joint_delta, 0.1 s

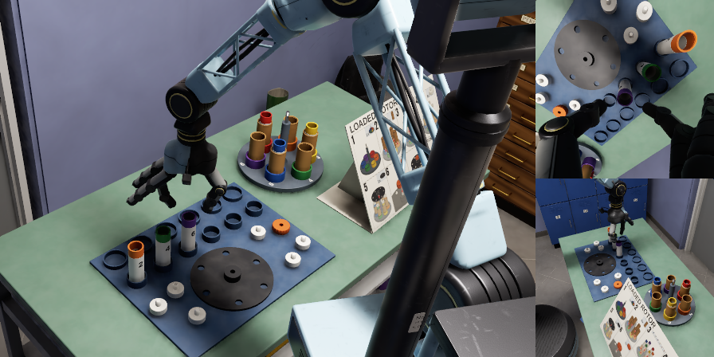R joints -14 43 20 103 -22 38 -26, 639 320 1030, -1 -1 -100, 30 95 -1, 60, tips 0 -43 176, 30 124 157, 0 41 178, -30 125 157. Torso joints 666. Camera -465 525 2007, 74 -26 -62, -25 -96 10

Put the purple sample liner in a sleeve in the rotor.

R497510495498496492502493t500505500i500500500m500495500r500499501
